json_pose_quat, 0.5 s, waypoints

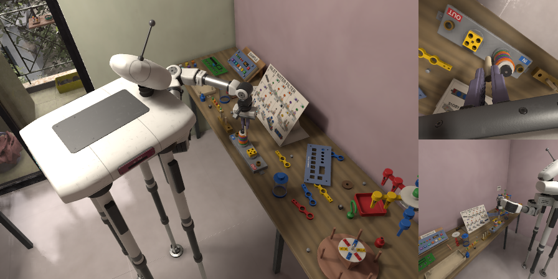R 619 -48 214, 1 0 -100, -46 89 0, 11. Base. Camera -228 -920 1334, 41 58 -70, 76 -65 -10
{"arm": {"position": [0.619, -0.048, 0.214], "rotation": [0.005, -0.238, 0.971, 0.001], "gripper": 0.011}, "base": [0.000, 0.000, 0.000]}

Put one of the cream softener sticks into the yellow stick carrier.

{"arm": {"position": [0.610, -0.078, 0.143], "rotation": [0.008, -0.232, 0.973, -0.002], "gripper": 0.001}}
